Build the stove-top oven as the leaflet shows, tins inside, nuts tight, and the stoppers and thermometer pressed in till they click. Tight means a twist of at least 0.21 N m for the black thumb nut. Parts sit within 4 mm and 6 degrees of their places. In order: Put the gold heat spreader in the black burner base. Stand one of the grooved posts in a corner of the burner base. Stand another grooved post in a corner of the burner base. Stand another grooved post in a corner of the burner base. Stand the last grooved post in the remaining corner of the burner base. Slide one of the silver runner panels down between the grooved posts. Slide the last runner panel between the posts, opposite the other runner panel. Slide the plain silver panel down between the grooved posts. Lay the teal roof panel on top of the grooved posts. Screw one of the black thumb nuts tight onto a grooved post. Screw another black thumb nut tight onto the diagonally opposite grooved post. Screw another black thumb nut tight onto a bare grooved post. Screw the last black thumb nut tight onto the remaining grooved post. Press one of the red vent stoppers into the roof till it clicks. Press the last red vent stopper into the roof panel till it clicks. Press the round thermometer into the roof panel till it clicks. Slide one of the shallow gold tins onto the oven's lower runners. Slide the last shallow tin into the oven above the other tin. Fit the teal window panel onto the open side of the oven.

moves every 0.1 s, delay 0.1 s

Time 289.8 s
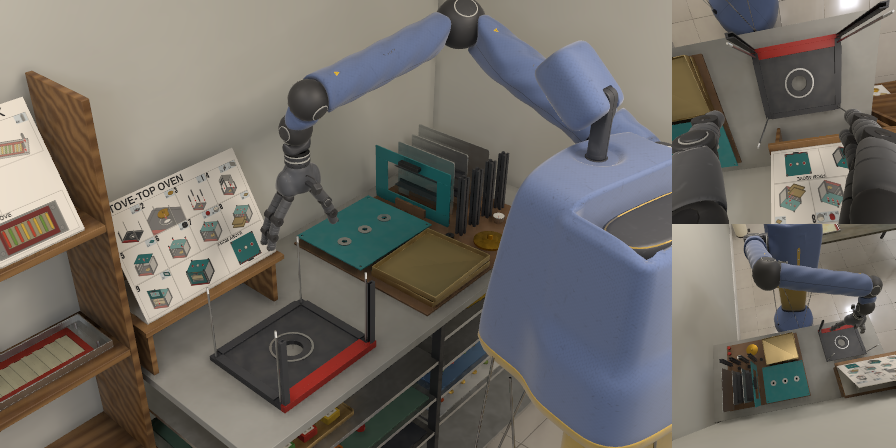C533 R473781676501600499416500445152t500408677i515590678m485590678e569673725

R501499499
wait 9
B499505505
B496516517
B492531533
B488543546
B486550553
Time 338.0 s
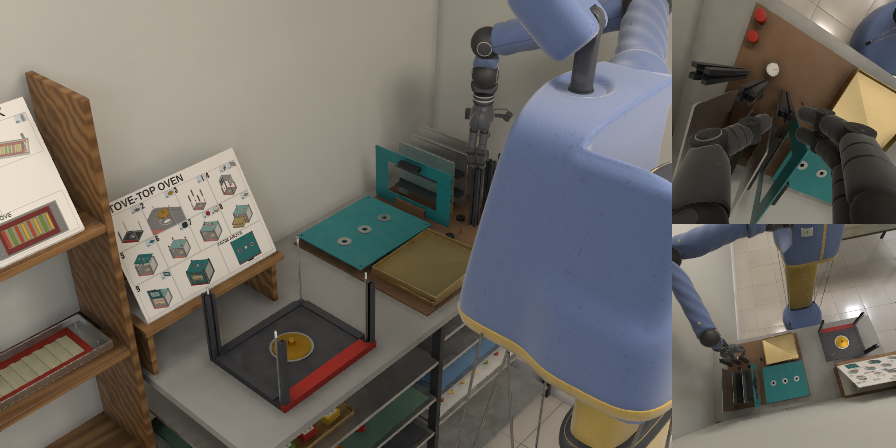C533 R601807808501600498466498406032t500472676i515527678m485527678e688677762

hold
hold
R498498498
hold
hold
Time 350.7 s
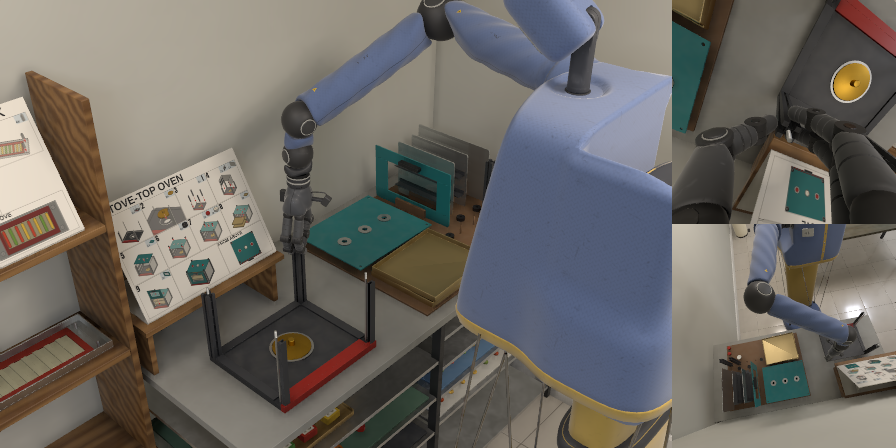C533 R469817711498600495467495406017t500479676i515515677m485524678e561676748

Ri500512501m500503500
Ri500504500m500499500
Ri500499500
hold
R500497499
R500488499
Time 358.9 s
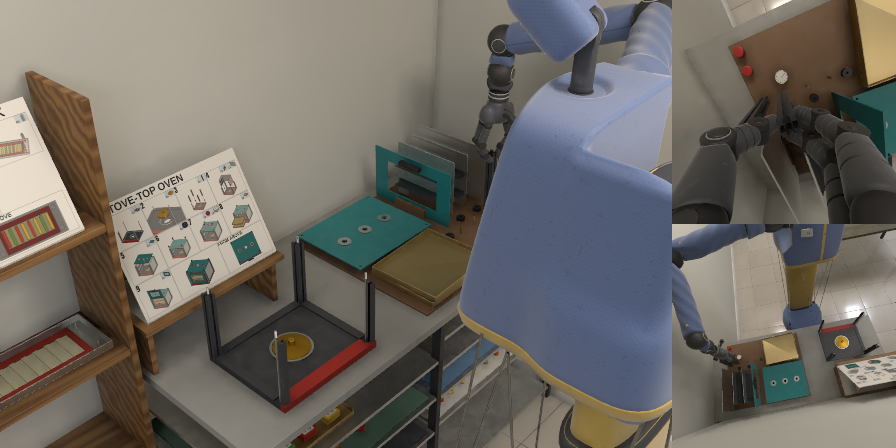C533 R613807821499600500407499462010t500484675i515521678m485512676e695684759

R493442490e502485498
R481450475e498485500
R468462458e494488502
R461476447i500472487m500485494e488494505
R458484444e484494507
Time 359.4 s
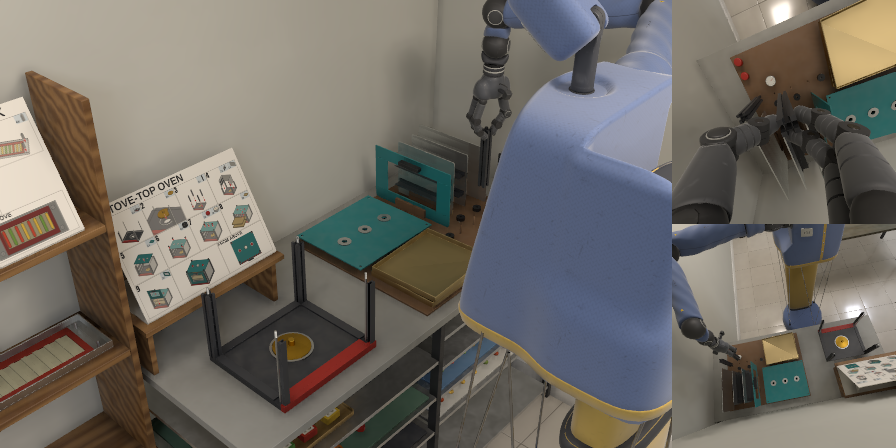C533 R604784808500600501407500462010t500484675i515521678m485512676e698678757

R457487443e481493508
R457488442498500501500e480492508
R457488442e476492509
R456487441e472489510
R457487441
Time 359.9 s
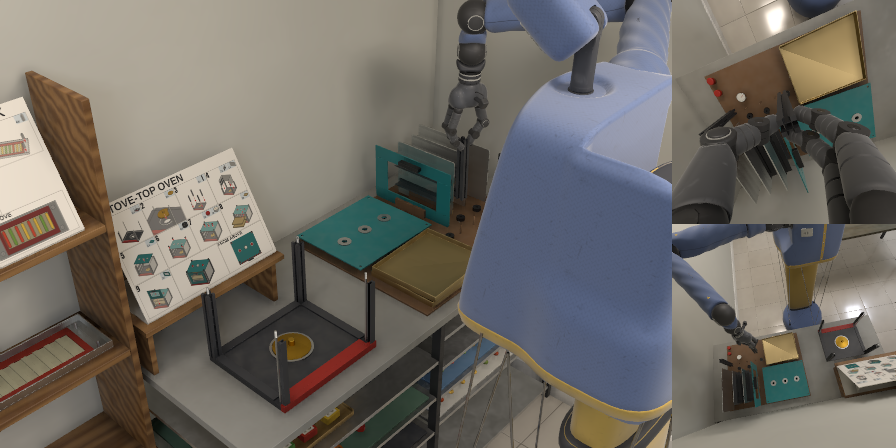C533 R582778780499600500407499463010t500484675i515521678m485512676e689674761

R457487442
R457488443e463489511
R458488444498501501500e458481508
R458488443e453464504
R457488442e448461502
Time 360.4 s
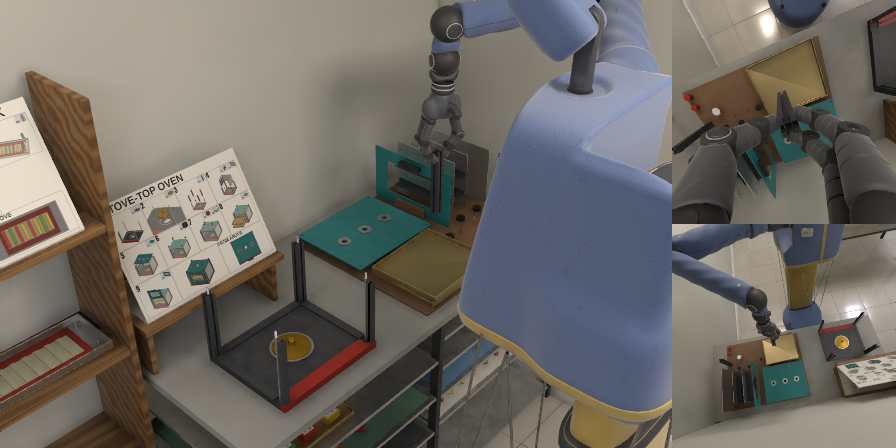C533 R561772751499600499407499463010t500484675i515521678m485512676e668666766

R457487441499500501500e446470501
R457487441e446482501
R457487442e443486499
R458488442t500527486i500471486m500486494e440487496
R457488442e439486493
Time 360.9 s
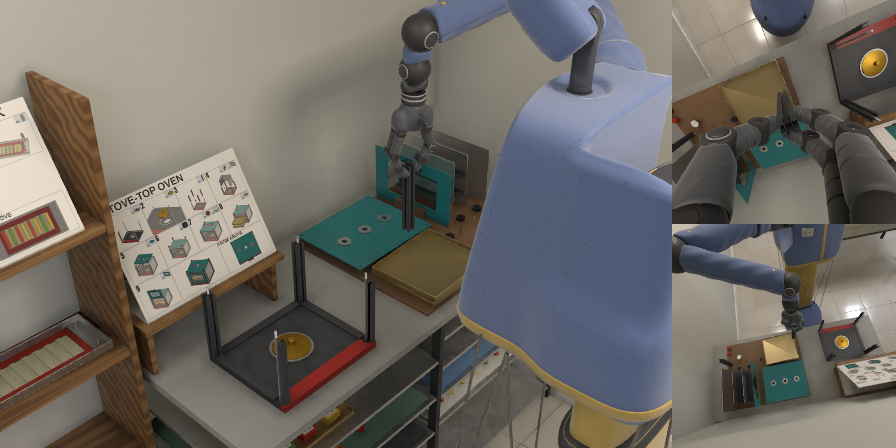C533 R539766722499600499407498464010t500484675i515521678m485512676e638650766

R457488442499500501500e440489491
R457488442e440490488
R458488441499500501500e440490484
R458488442e440491481
R458488443499501501500e442492478
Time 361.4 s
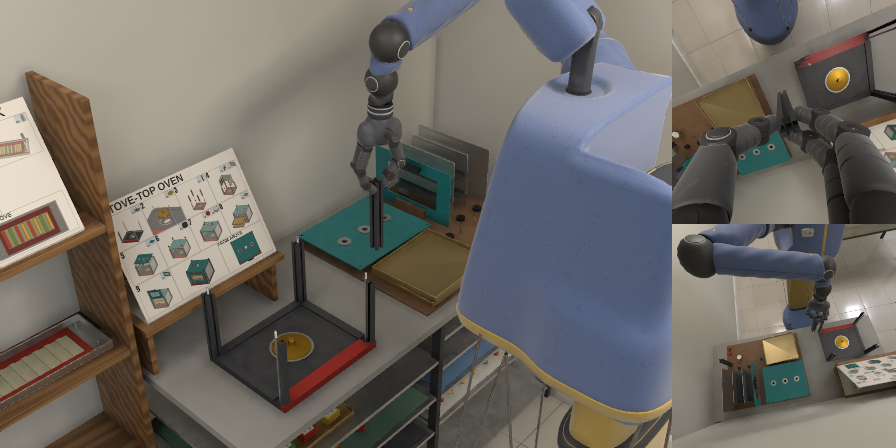C533 R518761692498600499407498464010t500484675i515521678m485512676e603642758

R457487443e443492475
R458488443499500501500e444493472
R458488443e446494470
R458488443499500501500e447495466
R458488443e450496465
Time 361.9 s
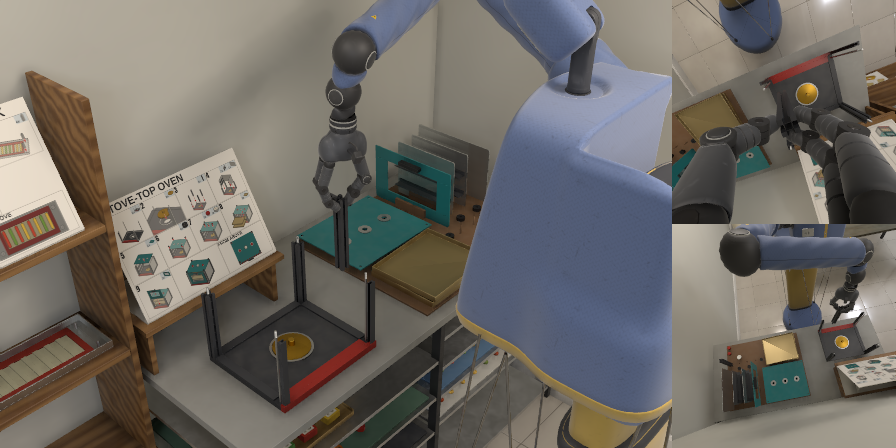C533 R496755663498600498407497464010t500484675i515521678m485512676e571637742

R458487443e451496462
R458488444e454497460
R458488443e456497457
R459489443500500502500e458499455
R460491445e461500455
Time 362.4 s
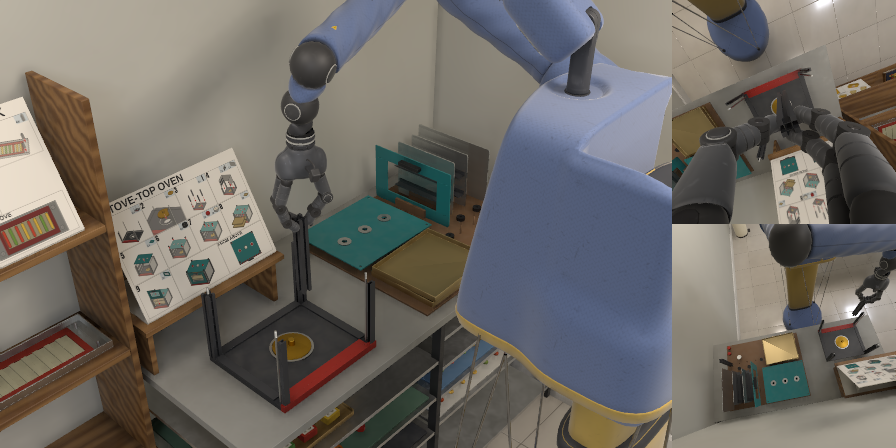C533 R474749634498600498407497464010t500484675i515521678m485512676e544633719

R467506454e466509464
R475521466i500470485e471518474
R487528482e481521488
R496524494e490518498
R501514500e498510504
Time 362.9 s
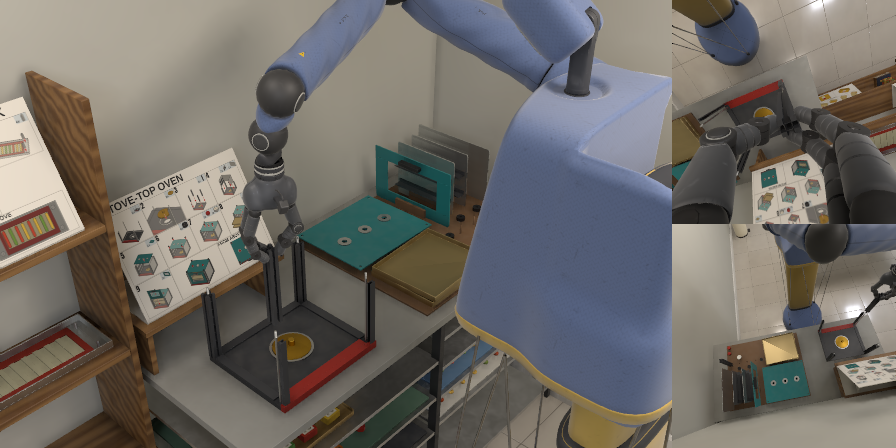C533 R461757616497600498407496465010t500484675i515521678m485512676e528638701

hold
hold
hold
hold
hold
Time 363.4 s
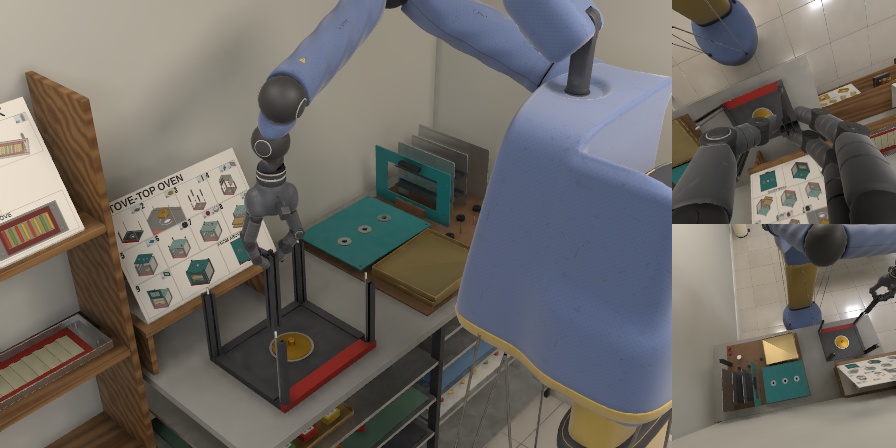C533 R461759616496600497407495465010t500484675i515521678m485512676e527640701

Rm500487495
hold
hold
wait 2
R501500498
hold
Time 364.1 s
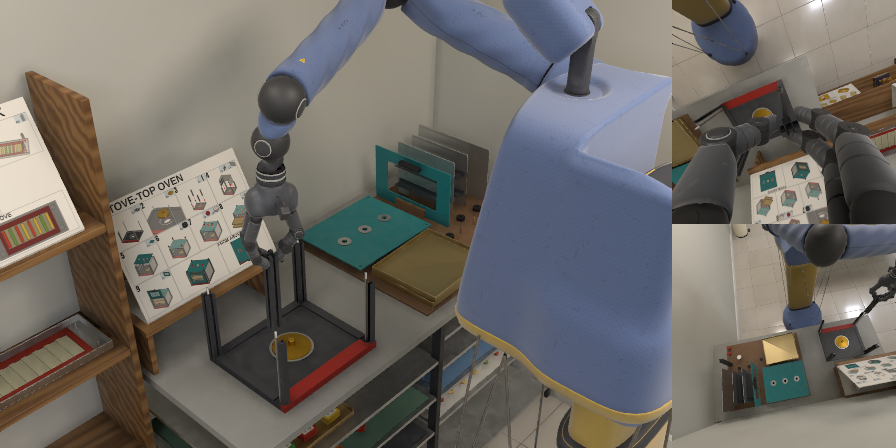C533 R461759616496600497407495465010t500484675i515521678m485512676e527640701

hold
hold
R500501499500499500500
R500504499500498500500
R500505499
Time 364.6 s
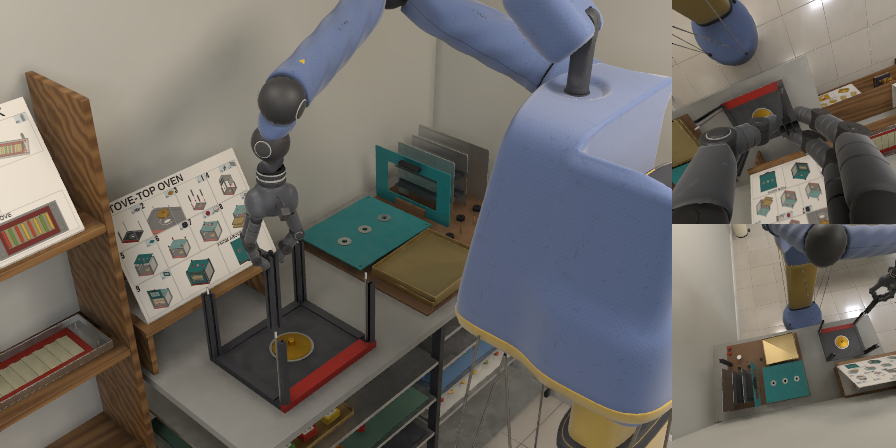C533 R461760616496600497407495464010t500484675i515521678m485512676e527640701

R500504499
R501505498
R501506498
R501506498i500469484
R500505499
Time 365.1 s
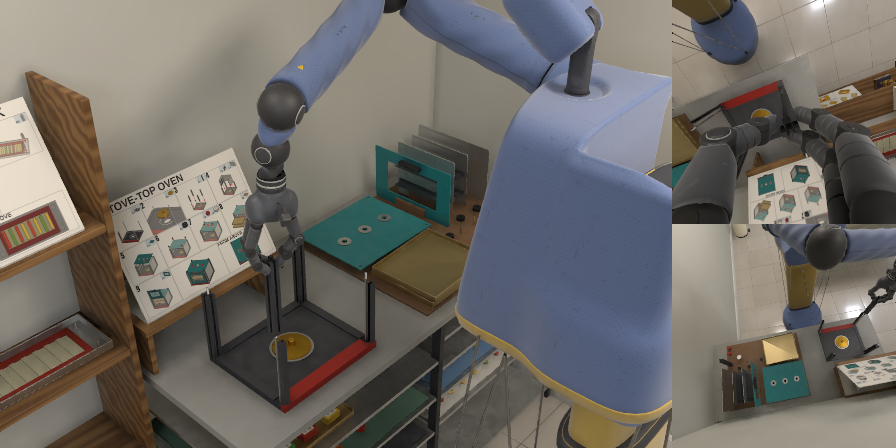C533 R461763616496600497407495463010t500484675i515521678m485512676e526643701

R500503499
hold
R501499498
hold
hold
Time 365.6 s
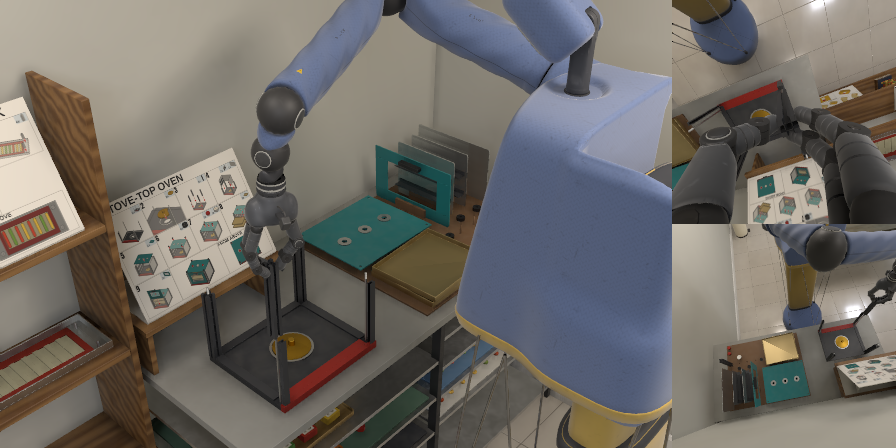C533 R461765616496600497407495463010t500484675i515521678m485512676e525644701

hold
R500509499
R500521499
R500531499e492521500
R500535499e492522499
